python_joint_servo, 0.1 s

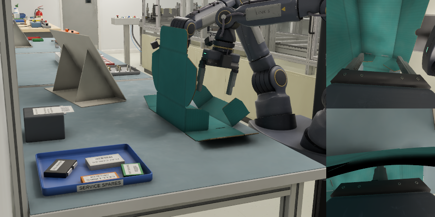R joints -13 22 3 91 -27 62 27, 511 -161 84, 23 0 -97, -2 -100 -1, 0. L joints -19 23 22 92 -32 74 -42, 436 41 120, 18 0 -98, -98 2 -18, 98. Torso joints 389. Base. Camera 1065 1224 397, -35 -90 -25, -93 36 0
right.servo_j([-0.235, 0.384, 0.057, 1.580, -0.471, 1.090, 0.468])
right.gripper.move(0.000)
left.servo_j([-0.327, 0.401, 0.388, 1.605, -0.553, 1.290, -0.738])
left.gripper.move(0.098)
torso.move(0.389)
base.move(0.000, 0.000, 0.000)

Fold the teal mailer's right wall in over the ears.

right.servo_j([-0.233, 0.395, 0.054, 1.586, -0.474, 1.080, 0.471])
left.servo_j([-0.299, 0.248, 0.400, 1.726, -0.531, 1.269, -0.759])
